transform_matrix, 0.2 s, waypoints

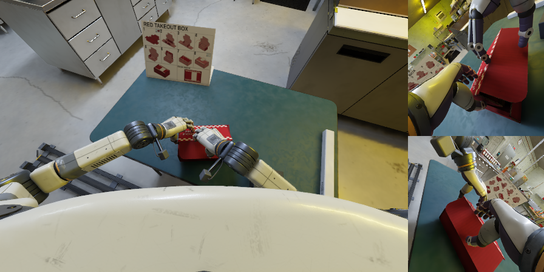R 361 5 917, 19 15 -97, 77 59 24, 63, tips 15 8 124, 21 86 125, 4 86 125, -13 86 122, -28 89 109. L 434 84 874, 16 -20 -97, -62 74 -26, 65, tips 15 -7 124, 21 -86 126, 4 -87 125, -13 -82 121, -27 -84 109. Base. Head 0 62. Camera 113 1 1473, 47 0 -88, 0 -100 0
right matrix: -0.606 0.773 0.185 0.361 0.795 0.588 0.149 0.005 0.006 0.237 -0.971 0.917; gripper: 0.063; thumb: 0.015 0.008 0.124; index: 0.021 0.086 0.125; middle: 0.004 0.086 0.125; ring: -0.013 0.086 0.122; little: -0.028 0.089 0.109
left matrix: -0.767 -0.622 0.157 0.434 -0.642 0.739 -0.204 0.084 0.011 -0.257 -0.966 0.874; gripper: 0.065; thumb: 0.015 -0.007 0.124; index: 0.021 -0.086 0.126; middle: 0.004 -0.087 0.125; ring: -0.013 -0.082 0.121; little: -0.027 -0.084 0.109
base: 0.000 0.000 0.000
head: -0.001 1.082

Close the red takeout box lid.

right matrix: -0.606 0.771 0.194 0.366 0.795 0.587 0.150 0.010 0.002 0.245 -0.969 0.907; index: 0.021 0.085 0.125; middle: 0.004 0.085 0.125; little: -0.027 0.089 0.109
left matrix: -0.849 -0.523 0.075 0.469 -0.525 0.818 -0.234 0.095 0.061 -0.238 -0.969 0.886; gripper: 0.059; thumb: 0.015 -0.010 0.124; index: 0.021 -0.084 0.126; middle: 0.004 -0.085 0.125; ring: -0.013 -0.083 0.121; little: -0.027 -0.085 0.109
